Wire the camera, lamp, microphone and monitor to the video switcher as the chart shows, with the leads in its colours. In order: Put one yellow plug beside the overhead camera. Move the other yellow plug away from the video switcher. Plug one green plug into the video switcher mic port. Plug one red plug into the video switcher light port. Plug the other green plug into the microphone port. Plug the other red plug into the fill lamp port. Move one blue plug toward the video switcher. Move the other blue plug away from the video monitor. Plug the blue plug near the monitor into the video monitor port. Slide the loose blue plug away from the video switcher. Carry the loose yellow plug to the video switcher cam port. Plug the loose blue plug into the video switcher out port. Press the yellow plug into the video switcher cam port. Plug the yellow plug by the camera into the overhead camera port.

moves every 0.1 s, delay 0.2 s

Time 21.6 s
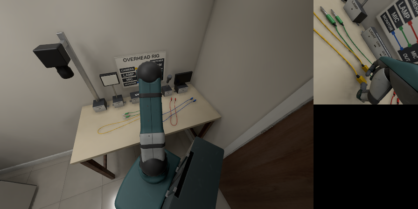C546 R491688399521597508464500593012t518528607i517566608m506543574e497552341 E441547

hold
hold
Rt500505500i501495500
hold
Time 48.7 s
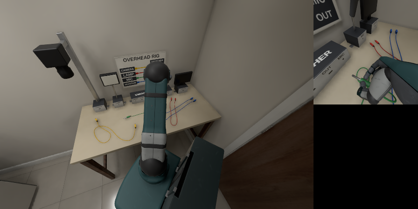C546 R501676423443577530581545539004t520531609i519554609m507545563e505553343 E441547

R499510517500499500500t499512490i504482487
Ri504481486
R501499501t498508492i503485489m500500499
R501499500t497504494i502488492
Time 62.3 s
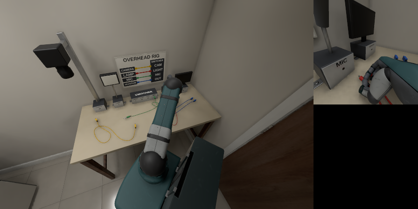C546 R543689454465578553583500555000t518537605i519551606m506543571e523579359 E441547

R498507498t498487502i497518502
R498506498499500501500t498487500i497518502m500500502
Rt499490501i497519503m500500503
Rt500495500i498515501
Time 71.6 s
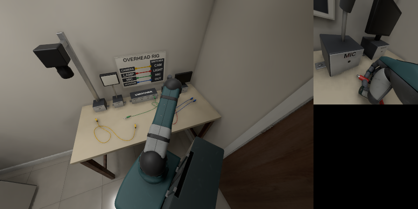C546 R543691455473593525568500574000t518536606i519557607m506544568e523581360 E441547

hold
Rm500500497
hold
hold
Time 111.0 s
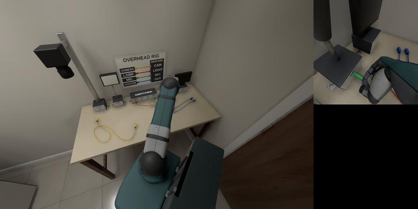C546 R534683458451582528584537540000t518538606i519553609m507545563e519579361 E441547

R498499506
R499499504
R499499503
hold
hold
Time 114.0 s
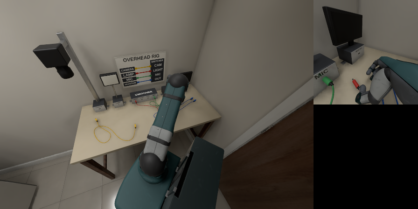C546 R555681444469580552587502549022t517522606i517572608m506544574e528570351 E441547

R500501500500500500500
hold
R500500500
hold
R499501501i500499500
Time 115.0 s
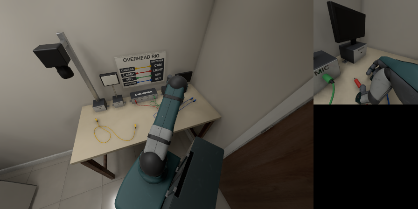C546 R552686449469580551585500552020t517522606i517571607m506544574e527575355 E441547

R496513505
R497508503500499500500
R499503501
hold
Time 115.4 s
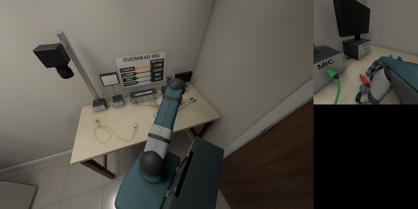C546 R550691452468580551585500553020t517523606i517571607m506544574e527580358 E441547

hold
Rt500504500i500495500
hold
Ri500495500
Rt500503500i500495500
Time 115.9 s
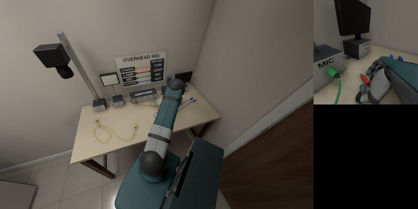C546 R550691452468580551585500553017t517524606i517569608m506544574e527580358 E441547

Ri500495500
Rt500498500i501495500
Rt500496500i501495500
Ri501495500
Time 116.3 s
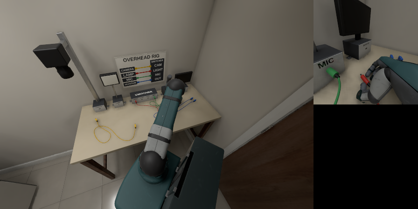C546 R550691452468580551585500553011t517528606i518563608m507544574e527580358 E441547

Ri500495500
Ri500495500
Ri500495500
Ri501495500
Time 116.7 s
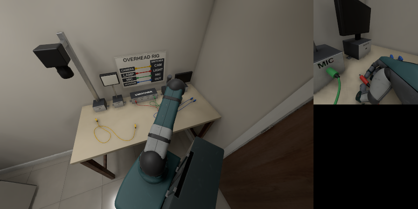C546 R550691452468580551585500553011t517524606i518557608m507544574e527580358 E441547

Rt500504499i501497498
Rt500510497i501493495m500500497
Rt500511497i501493495
Rt501508498i502493497m500500497
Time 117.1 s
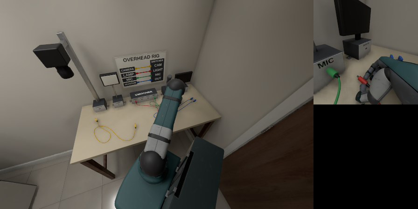C546 R550691452468580551585500553007t517526606i519552607m507544574e527580358 E441547

Rt500506497i502491495m500500497
Rt500506497i501488493m500500497
Rt500506495i498488491m500500497
R500501499500500500500t501507495i502486490m500500497
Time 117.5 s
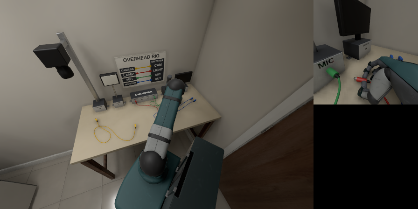C546 R550691452468580551585500553002t518532607i521554609m507544570e527580358 E441547

Rt501508494i503484488m500500497
R500494499t501511493i504481486m500500497
R499480498t501513491i505480484m500500497
R499469492500502502500t501514490i505479483
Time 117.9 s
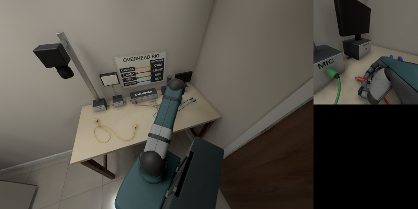C546 R550691452468580551585500553001t518533607i519554609m507544566e527579358 E441547

R498465480500505505500m500501498
R495470467500507508500
R492478456500510510500i505480483
R485485452500511512500
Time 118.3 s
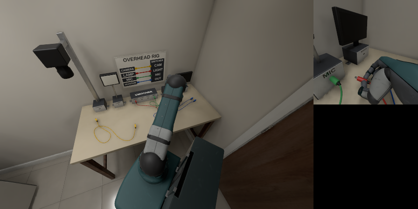C546 R550678446467578553587504549001t518533607i519554609m507545563e525566350 E441547

R475489455500510513500
R464493463500508513500
R455497473499505513500
R449500479498503512500
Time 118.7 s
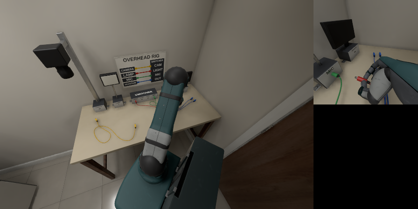C546 R542671427462571559591520536001t518533607i519554609m507545563e520554340 E441547

R447501481498501512500
R446500482498501511500
R445500482498500511500
R445500482498500511500
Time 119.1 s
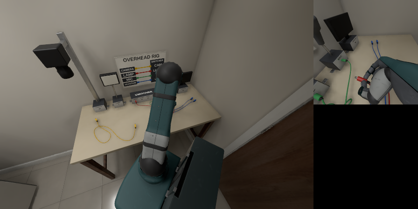C546 R519671416451564559587538531001t518533607i519554609m507545563e512549336 E441547

R446501482497500511500
R445500482496499510500
R445500482496499510500t500513491
R445500482496499510500
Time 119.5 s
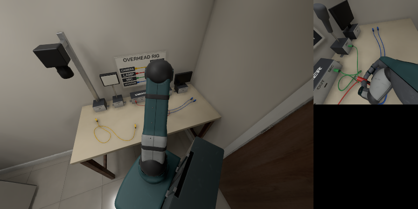C546 R499671408443559557581551529001t518533607i519554609m507545563e503545333 E441547

R445500482495498509500
R444500482494498509500
R444500483494498508500
R443502486494498508500
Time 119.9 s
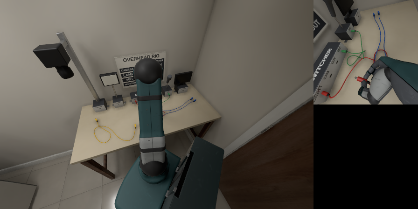C546 R477670400434554552573563526001t518533607i519554609m507545563e493544329 E441547

R442503490494498507500
R441504495493499507500
R441505499493500506500t502518488i505478483
R441506501493500506500
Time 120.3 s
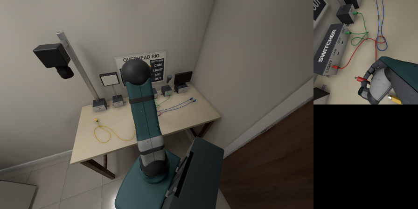C546 R454671394427551546565573521001t518533607i519554609m507545563e484544328 E441547

R442507501493501505500
R446508504493502504500
R454509509495502503500
R465511515497502502500
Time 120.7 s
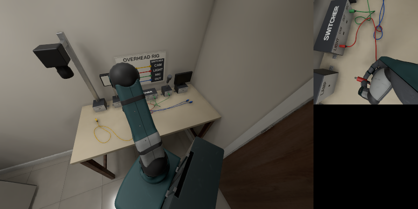C546 R428675395424550542559580510001t518533607i519554610m507545563e473550330 E441547

R478513520t502519488i505477482
R489511518500501501500
R496506509
hold
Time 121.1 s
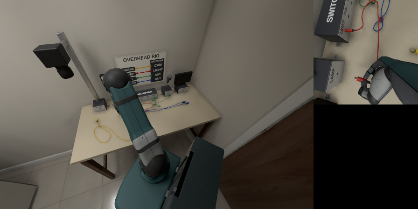C546 R417679402424550542558581507001t518533607i519554610m507545563e466557336 E441547

R500500499500500500500
R501500500
hold
hold
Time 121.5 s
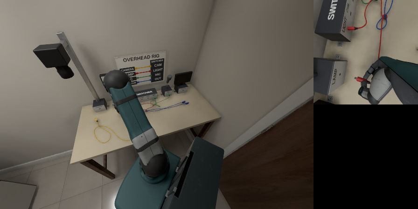C546 R417680403424550542557582507001t518533608i519554610m507545563e466557336 E441547

hold
R498500507501498499500
R497499515503496499500
R497500518504495498500
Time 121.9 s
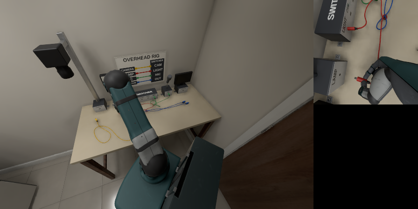C546 R417680404424550541558581508001t518533608i519554610m507545563e466558337 E441547

R498499518504495498500
R498500516504496498500
R498500514503497499500
R498501511
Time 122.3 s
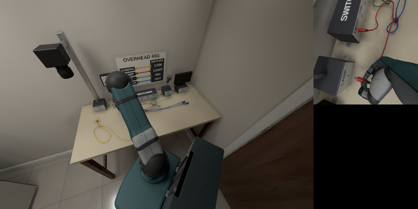C546 R415680411422550539559579517001t518533608i519554610m507545563e466561339 E441547

R498502508
hold
hold
R500499500
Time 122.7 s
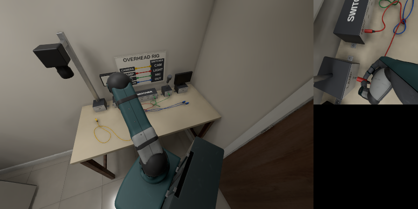C546 R414680415422550538559578518001t518533608i519554610m507545563e466563341 E441547

hold
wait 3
R499502501
R497503502500499500500
R497505502
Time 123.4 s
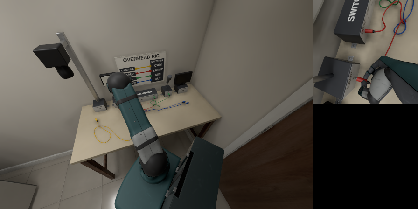C546 R414681415422550538559579518001t518533608i519554610m507545563e465563341 E441547

R498506502
R498504502
hold
R500498501
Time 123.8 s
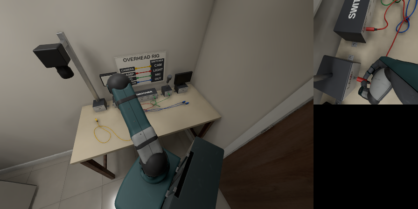C546 R413683416422550538559578519001t518533608i519554610m507545563e464565342 E441547

R500497502
R499499503
R499501503
R499500503
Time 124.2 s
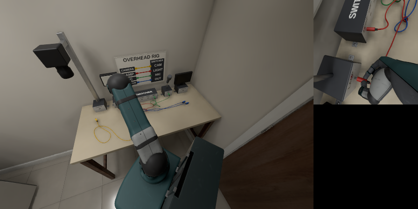C546 R413682416422550538559578519001t518533608i519554610m507545563e464565342 E441547

R500498503
hold
R499499503
hold
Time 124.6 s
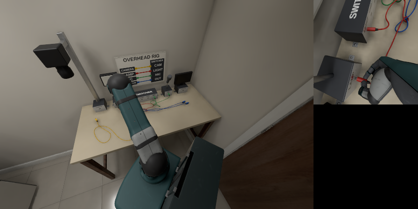C546 R413682417422550538559578519001t517533608i519554610m507545563e465565343 E441547

hold
hold
hold
hold
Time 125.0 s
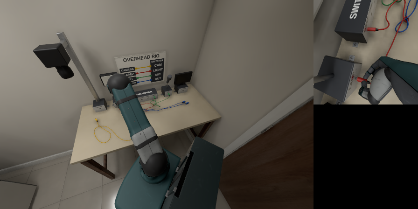C546 R413682417422550538559578519001t517534607i519553610m507545563e464565343 E441547

hold
hold
hold
R498499503
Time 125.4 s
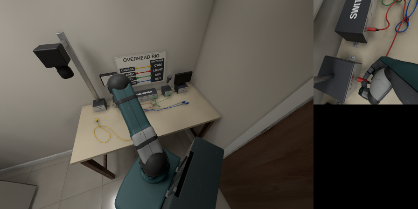C546 R413682417422550538559578519001t517534608i519553610m507545563e464565343 E441547

R497499505
R496498506
R496498507
R495498508
R495498509
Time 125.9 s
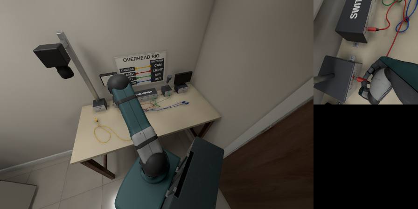C546 R412682418422550538560578518001t517534607i519553610m507545563e464565343 E441547

R495498510
R496498509
R495498509501500501500
hold
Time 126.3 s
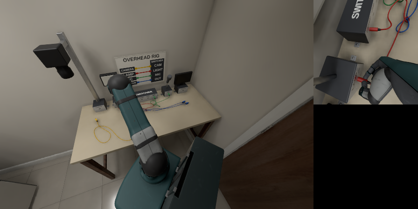C546 R412682419422550538560578518001t516534607i519554610m507545563e464566344 E441547

R496499506
R497499504
R498500503
R498500502
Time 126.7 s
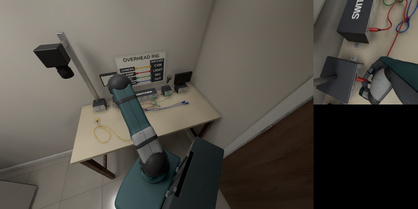C546 R412682419422550538559578518001t516534607i519554610m507545563e464566344 E441547

hold
R498500502500500500500
hold
hold
R500500500
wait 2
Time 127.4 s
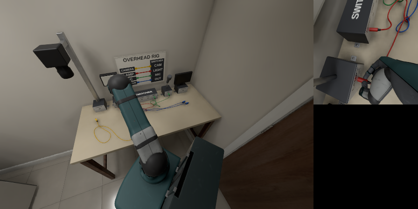C546 R412682419422550538559578518001t516534607i519554611m507545563e464566343 E441547

hold
R499500501t502512493i503484489
R498500501t500502499i500497499
R498499501t500498500i500502500
R499499501t500495501i500504500
Rt500492500i499511499m500499502
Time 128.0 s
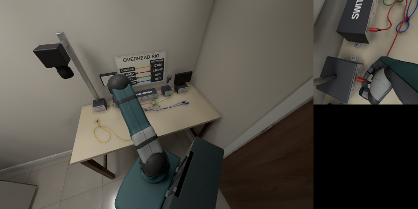C546 R412682419422550538559578519003t516533607i518555611m507545563e464566343 E441547

R502499499t500490499i498517497m500499505
R510493494500501500500t501496499i499512497m500498507
R519485488500502500500i499504498m500499507
R523476484500502500500m500500506
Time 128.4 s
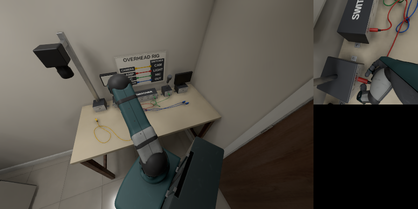C546 R414681418422550539559578518018t516524607i517570608m507544567e466564342 E441547

R524471484i500498500
R525469486501500498500m500500502
R527472490502497497500
R533482497504493494500m500500501
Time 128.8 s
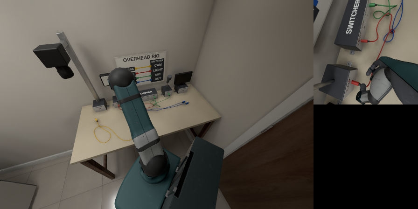C546 R426667411424550541561577519016t517525607i517569608m507543573e473552334 E441547

R540493504506490491500
R544498507507489489500
R544499507506489489500
R544498507506490489500
